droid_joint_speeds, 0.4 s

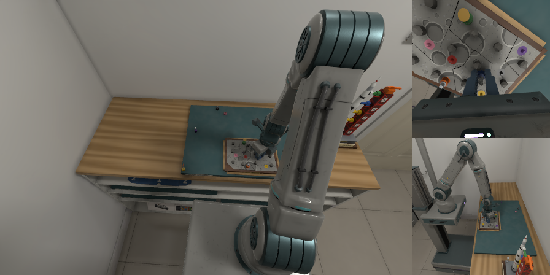R joints 4 34 -3 133 8 14 -52, 417 -40 46, 0 1 -100, 61 -79 0, 14. Torso joints 536. Base. Camera -7 158 757, 57 6 -82, 10 -99 0

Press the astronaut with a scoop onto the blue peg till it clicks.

[-0.01, -0.03, -0.01, 0.01, 0.00, 0.02, 0.01, 1.00, -0.001, 0.000, 0.000, 0.000]
